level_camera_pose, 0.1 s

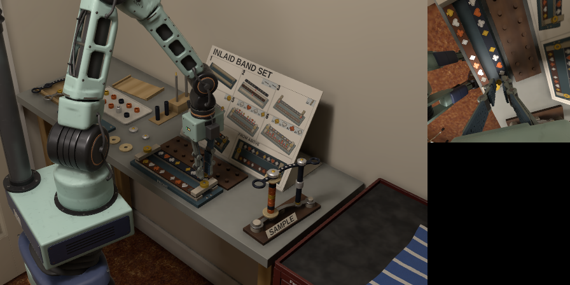R -27 1015 1365, 1 100 0, 78 -1 62, 17. Base. Camera 1093, 0 56 83, 100 0 0
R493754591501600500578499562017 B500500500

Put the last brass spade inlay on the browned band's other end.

R485756587500600500570500571014
